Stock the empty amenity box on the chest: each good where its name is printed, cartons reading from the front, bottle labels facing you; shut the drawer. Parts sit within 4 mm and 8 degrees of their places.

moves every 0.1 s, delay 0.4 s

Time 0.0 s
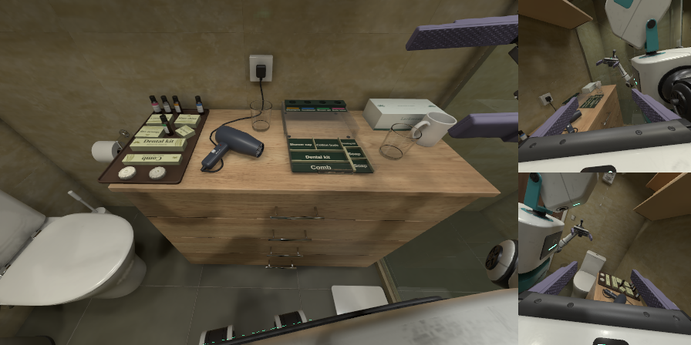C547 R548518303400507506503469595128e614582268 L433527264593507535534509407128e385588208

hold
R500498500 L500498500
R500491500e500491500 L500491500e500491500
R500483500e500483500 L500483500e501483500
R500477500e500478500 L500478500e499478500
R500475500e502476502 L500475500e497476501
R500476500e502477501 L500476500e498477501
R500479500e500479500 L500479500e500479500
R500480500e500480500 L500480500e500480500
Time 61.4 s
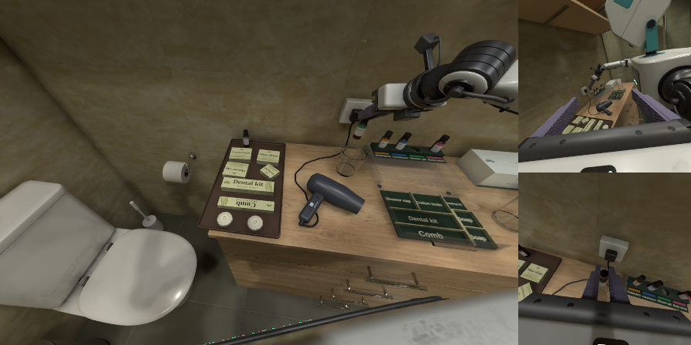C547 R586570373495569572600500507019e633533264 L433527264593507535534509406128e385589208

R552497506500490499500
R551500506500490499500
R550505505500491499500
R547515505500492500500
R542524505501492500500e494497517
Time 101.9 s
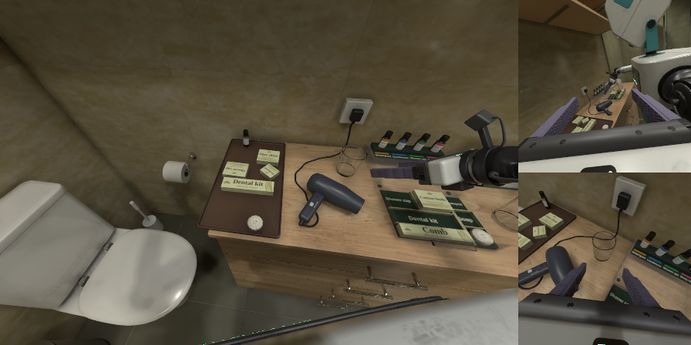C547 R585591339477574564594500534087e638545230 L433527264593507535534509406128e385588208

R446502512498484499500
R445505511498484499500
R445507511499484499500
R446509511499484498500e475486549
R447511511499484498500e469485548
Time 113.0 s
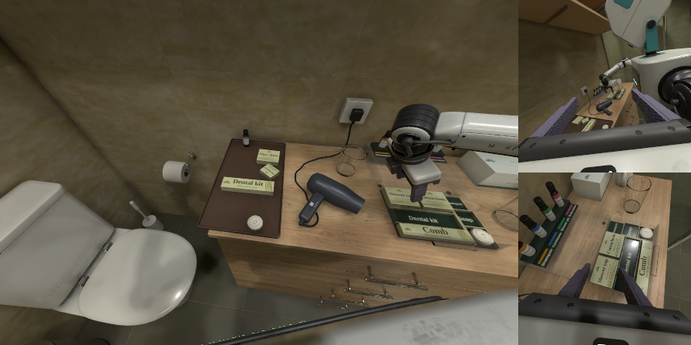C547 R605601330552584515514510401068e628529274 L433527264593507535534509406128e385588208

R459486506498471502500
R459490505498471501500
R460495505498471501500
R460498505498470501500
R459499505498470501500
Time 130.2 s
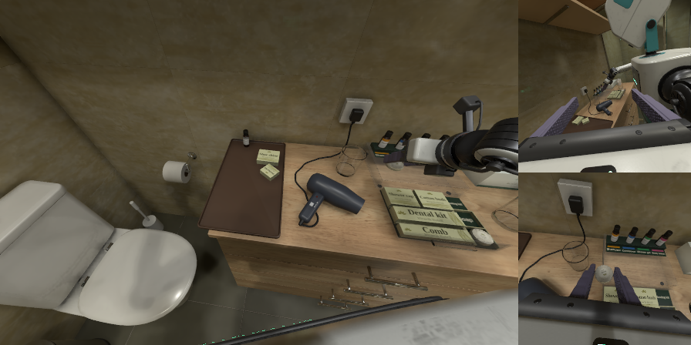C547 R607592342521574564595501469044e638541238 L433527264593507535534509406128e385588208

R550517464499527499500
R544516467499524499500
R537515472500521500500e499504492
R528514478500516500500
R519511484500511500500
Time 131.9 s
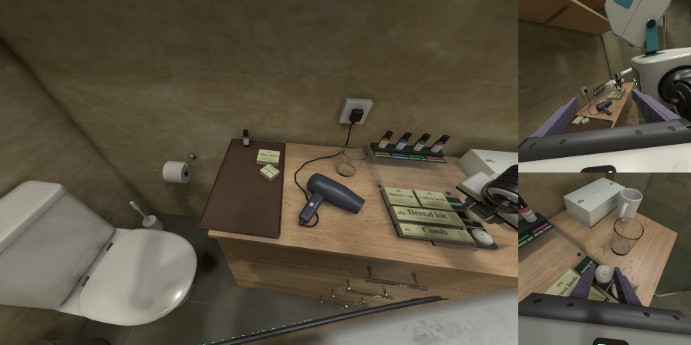C547 R653609313562574526538500407044e638544227 L433527264593507535534509406128e385589208

R499506500498499499500
R498512500496498499500
R499513500
R500510499
R500507499
R500504500
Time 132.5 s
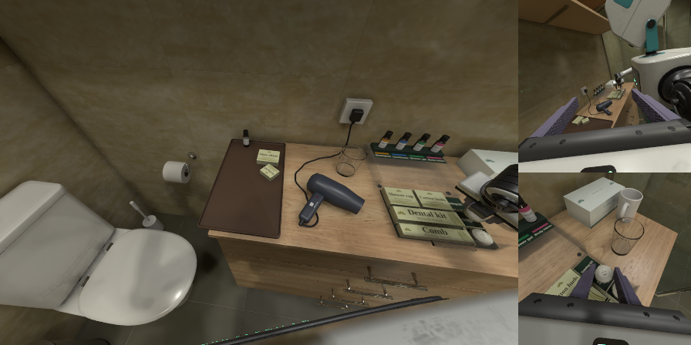C547 R653611313562574525539498408044e638543229 L433527264593507535534509406128e385589208

R500502500
hold
hold
hold
R500501500500500500506
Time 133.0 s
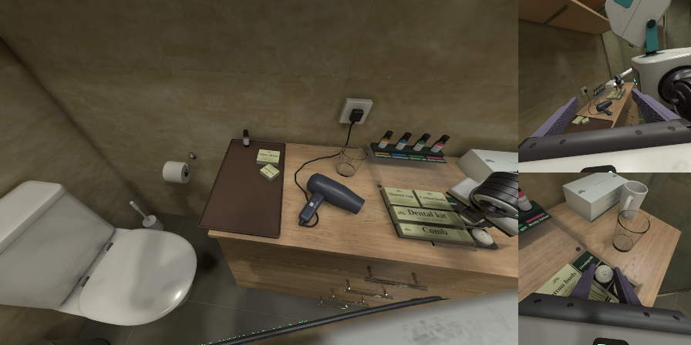C547 R653615313562574524539497408044e638543230 L433527264593507535534509406128e385589208

hold
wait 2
R500500500
hold
hold
R496490502499499500500
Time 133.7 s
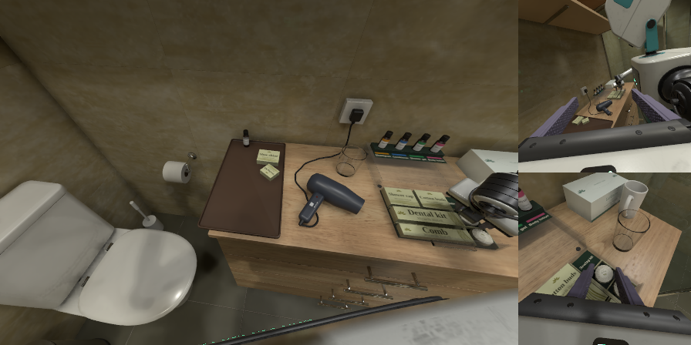C547 R653615313562574524539497408050e638543230 L433527264593507535534509406128e385589208

R490480506499496500500
R477478515500490501500
R465481522501485501500e500503505
R455482528501481500500
R449483531500478500500
R446484532500477500500
R445484531500477501500
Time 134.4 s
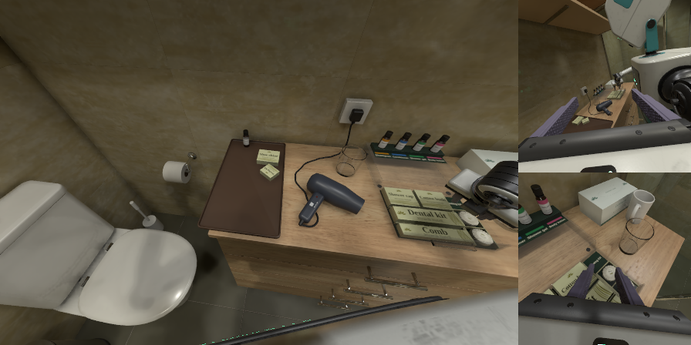C547 R643607319558575533552497414050e638543231 L433527264593507535534509406128e385588208

R444484529500477501500
R443484527501477501500
R442485526501476501500
R441485524500476501500
R440486522500476501500
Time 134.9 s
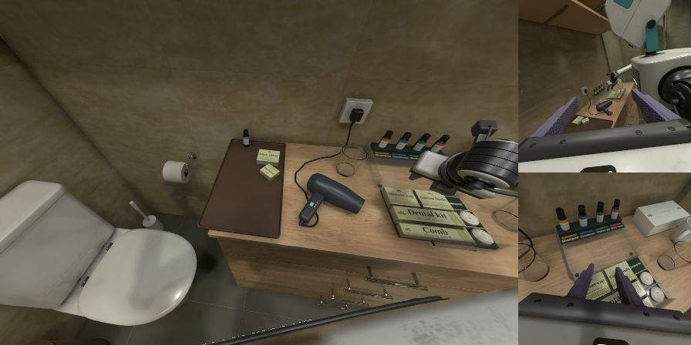C547 R614597335539575554583497444050e638539244 L433527264593507535534509406128e385588208

R440487520500476501500
R439490517500476501500e490488528
R438494515500476501500e488486529
R437500513500476501500
R437506511500476501500
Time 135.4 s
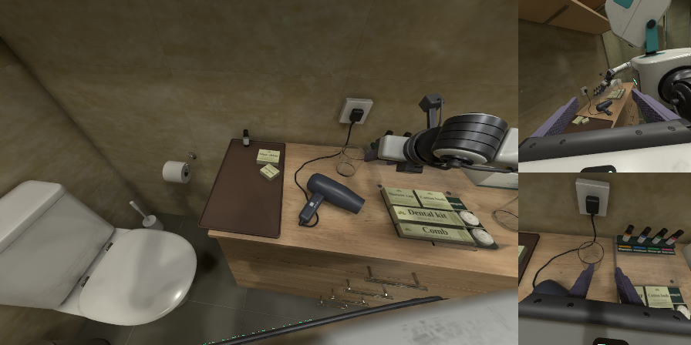C547 R581589348511575565599498486050e634535260 L433527264593507535534509406128e385588208

R437510509500476501500
R437513507500476501500e480495531
R441521505500478502500e478498530
R446528504500480502500e476504529
R453531503500483501500e476508527
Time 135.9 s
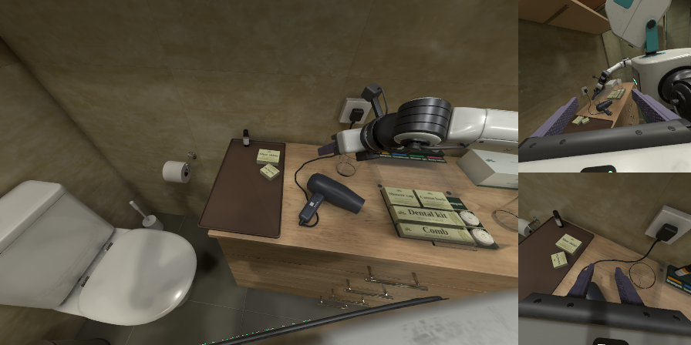C547 R550590354483575564596499526050e628530274 L433527264593507535534509406128e385588208

R460529502500485501500e477509523
R470523501500488501500
R479517501500492500500
R489508501
R497503500500499500500
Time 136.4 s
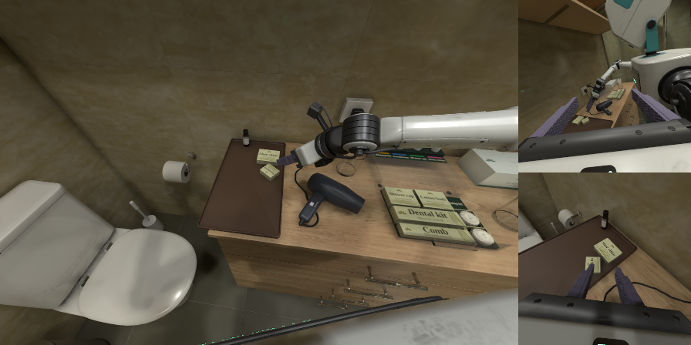C547 R518604356458575552578501562050e612531293 L433527264593507535534509406128e384588208

hold
hold
hold
hold
hold
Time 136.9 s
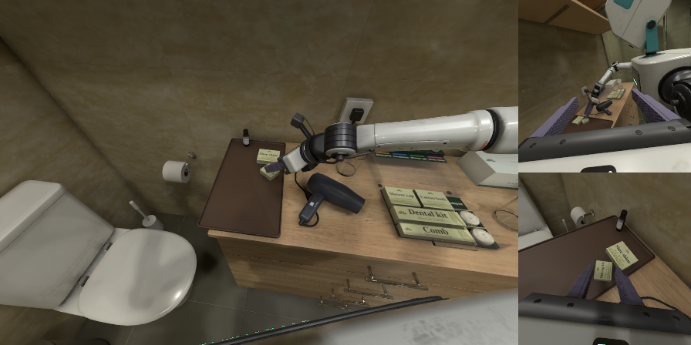C547 R512608357455575548573500568050e608532297 L433527264593507535534509406128e384588208

R501500500
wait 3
R497503502501500500509
R494506504501499500500
R492508505
R492509505
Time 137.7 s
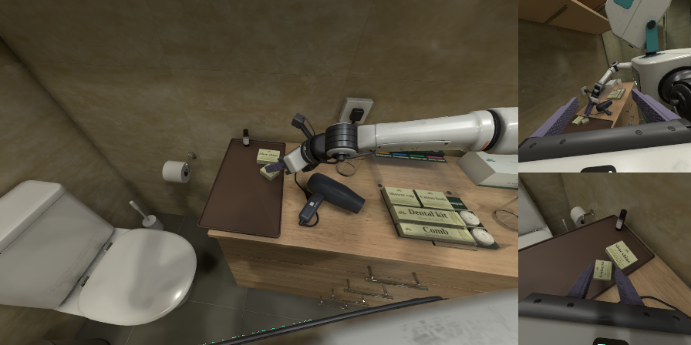C547 R512608357455575548573501568050e608532297 L433527264593507535534509406128e384588208

R495508504
R498507503
R499508502
R497508502
R498505502
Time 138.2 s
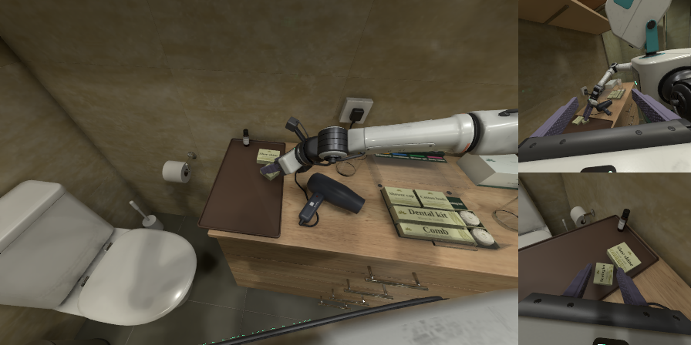C547 R508612359454575548573500569059e604535299 L433527264593507535534509406128e384588208

hold
R500500500501499501500
hold
R500500500500500500500
hold
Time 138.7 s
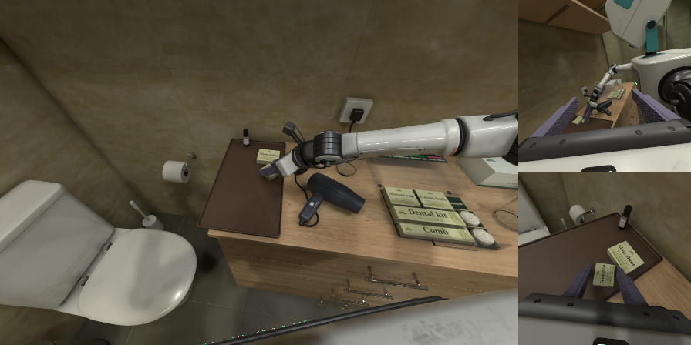C547 R508615360454575548573500569059e603537300 L433527264593507535534509406128e384588208

R500500500500500500485
hold
hold
hold
hold
hold
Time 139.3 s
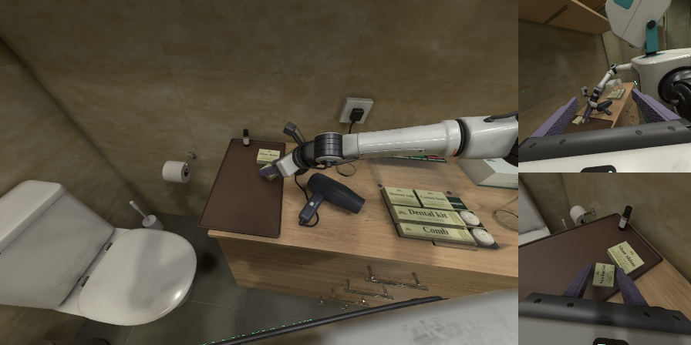C547 R508615360453574549572500569059e603537300 L433527264593507535534509406128e384588208

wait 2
R501489500500501500500e501490499 Le501500500
R505477499500503500500
R516470497500508500500
R528469494499513500500
R538465492499518500500
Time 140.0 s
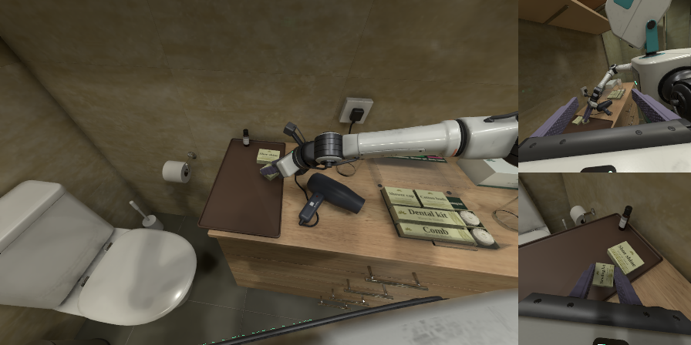C547 R508615360453574549572500569046e604537300 L433527264593507535534509406128e384588208

R544464490499521501500e525487476
R549469489500524501500e523491476
R554476488500526500500e521494476
R557483488500527500500
R560488487499529501500
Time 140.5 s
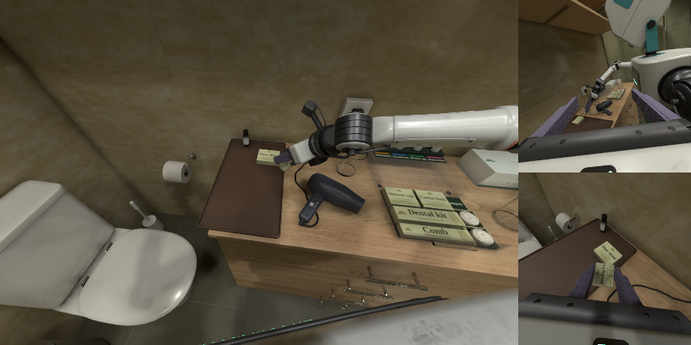C547 R524595356467574559588501547046e615529290 L433527264593507535534509406128e385588208

R561491487500530501500
R561492486500530501500
R561495486500529500500e511502481
R562498486500529500500e510501481
R562502486500530500500
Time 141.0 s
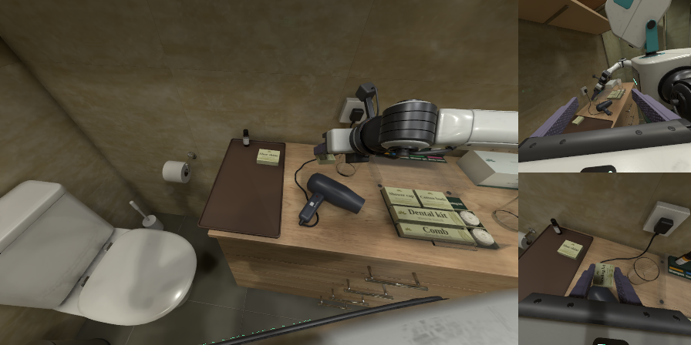C547 R555586350499574568600504497046e626529277 L433527264593507535534509406128e384588208

R562506485500530501500
R561510486501530500500
R560513486501529500500
R559515485501529500500
R558515485501528500500
